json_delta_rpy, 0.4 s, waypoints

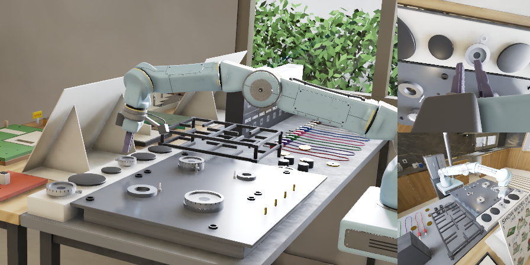R 797 189 107, 19 6 -98, 36 -93 1, 18. Base. Camera -148 1700 585, 42 -88 -23, -90 -44 5

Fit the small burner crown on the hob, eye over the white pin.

{"arm": {"position": {"x": 0.9, "y": 0.1, "z": -30.3}}}
